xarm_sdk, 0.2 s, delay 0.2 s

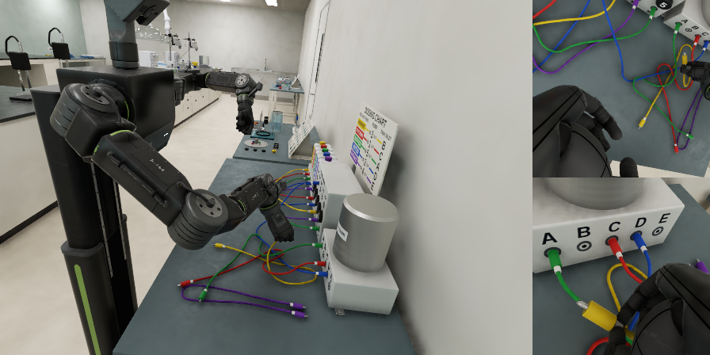R 519 -1 90, 10 45 -89, 64 -71 -29, 0, tips 15 31 91, 16 44 93, 6 38 52, -9 36 47, -18 35 43. L 328 246 366, -26 -91 -32, -43 -18 88, 11, tips 14 -23 91, 14 -56 92, 6 -37 62, -9 -33 55, -18 -33 50. Base. Camera 457 -748 628, -2 91 -41, 99 6 9
right.set_servo_cartesian([518.9, -0.8, 90.3, -162.2, -21.2, 35.6])
right.set_gripper_position(0)
right.move_thumb(14.6, 30.8, 91.1)
right.move_index(15.6, 44.4, 92.6)
right.move_middle(5.6, 38.2, 52.5)
right.move_ring(-8.6, 36.3, 47.1)
right.move_little(-18.3, 35.0, 42.8)
left.set_servo_cartesian([327.6, 246.4, 366.2, 109.7, -20.3, -23.2])
left.set_gripper_position(118)
left.move_thumb(14.2, -22.7, 90.9)
left.move_index(14.4, -56.1, 91.8)
left.move_middle(5.7, -36.9, 62.0)
left.move_ring(-8.6, -33.5, 55.3)
left.move_little(-18.1, -32.7, 49.9)
base.move(0.0, 0.0, 0.0)

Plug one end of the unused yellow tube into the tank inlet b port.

right.set_servo_cartesian([541.8, -6.9, 83.4, -159.9, -20.5, 14.9])
right.move_thumb(15.6, 40.8, 86.1)
right.move_index(17.6, 35.4, 86.5)
right.move_middle(5.6, 37.4, 53.1)
right.move_ring(-8.7, 36.6, 47.0)
right.move_little(-17.8, 34.2, 43.5)
left.set_servo_cartesian([327.5, 246.5, 366.0, 109.7, -20.3, -23.2])
left.set_gripper_position(124)
left.move_thumb(14.1, -22.7, 90.9)
left.move_index(13.9, -56.6, 92.0)
left.move_middle(5.7, -36.2, 61.7)
left.move_ring(-8.9, -33.8, 55.1)
left.move_little(-17.9, -32.7, 50.0)
